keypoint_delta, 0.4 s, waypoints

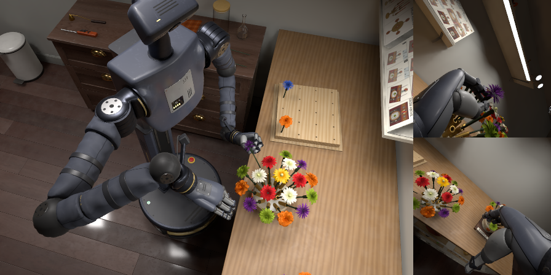R 1 838 318, 0 100 -1, 98 0 -20, 96, tips 15 -12 123, 21 106 124, 4 106 125, -13 107 122, -28 104 102. L 167 1060 611, -2 -37 -93, -90 40 -14, 4, tips 14 -36 124, 24 -55 125, 7 -55 125, -10 -43 56, -22 -41 51. Base. Camera 2076, -1 84 54, 100 1 0

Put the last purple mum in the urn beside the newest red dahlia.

R501500501499500500499501500t500500500 L505522488498498501490502499t502490497i499505499m500504498r500500500l500500500 B500500500
